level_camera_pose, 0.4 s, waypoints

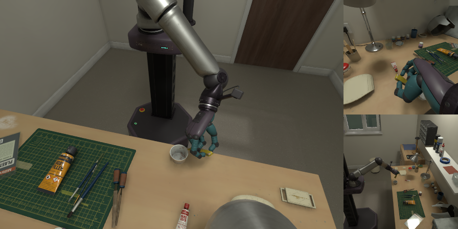R 117 492 286, 30 81 -50, -83 -4 -56, 9, tips 18 30 107, 18 63 108, 6 45 62, -10 43 56, -22 42 51. Camera 632, 1 73 68, 100 -1 0
R529623322530581450417496444009t500500500i500500500m500500500r500500500l500500500

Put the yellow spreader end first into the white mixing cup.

R515623325535568435412500453000t501506498i501493497m500499501
